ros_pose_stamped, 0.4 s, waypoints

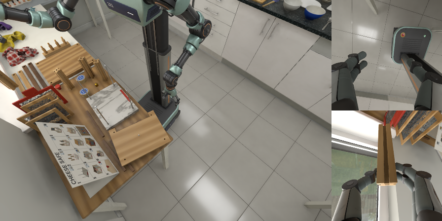R 700 -340 1216, 63 18 -76, -27 96 0, 30, tips 0 -23 145, 12 23 146, -12 24 146. L 114 289 778, 0 0 -100, 0 -100 0, 90, tips 0 54 145, 12 -53 147, -12 -53 147. Base. Camera 643 669 1734, -40 -32 -86, -60 80 -2
right_pose: {position: {x: 0.6995, y: -0.3395, z: 1.2161}, orientation: {x: -0.129, y: 0.929, z: 0.047, w: 0.343}}
right_gripper: {position: 0.0295}
right_thumb: {thumb_x: 0.0000, thumb_y: -0.0230, thumb_z: 0.1445}
right_index: {index_x: 0.0115, index_y: 0.0234, index_z: 0.1462}
right_middle: {middle_x: -0.0115, middle_y: 0.0237, middle_z: 0.1462}
left_pose: {position: {x: 0.1140, y: 0.2887, z: 0.7776}, orientation: {x: -1.000, y: 0.000, z: 0.001, w: 0.001}}
left_gripper: {position: 0.0901}
left_thumb: {thumb_x: 0.0000, thumb_y: 0.0542, thumb_z: 0.1453}
left_index: {index_x: 0.0115, index_y: -0.0530, index_z: 0.1470}
left_middle: {middle_x: -0.0115, middle_y: -0.0530, middle_z: 0.1470}
base: {forward: 0.0000, left: 0.0000, turn_left: 0.000}

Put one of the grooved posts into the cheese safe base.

right_pose: {position: {x: 0.6975, y: -0.3084, z: 1.2503}, orientation: {x: -0.165, y: 0.924, z: 0.060, w: 0.340}}
right_gripper: {position: 0.0145}
right_thumb: {thumb_x: 0.0000, thumb_y: 0.0001, thumb_z: 0.1346}
right_index: {index_x: 0.0115, index_y: 0.0043, index_z: 0.1397}
right_middle: {middle_x: -0.0115, middle_y: 0.0044, middle_z: 0.1397}
left_pose: {position: {x: 0.1139, y: 0.2890, z: 0.7775}, orientation: {x: -1.000, y: 0.000, z: 0.001, w: 0.001}}
left_thumb: {thumb_x: 0.0000, thumb_y: 0.0541, thumb_z: 0.1461}
left_index: {index_x: 0.0115, index_y: -0.0533, index_z: 0.1469}
left_middle: {middle_x: -0.0115, middle_y: -0.0533, middle_z: 0.1469}
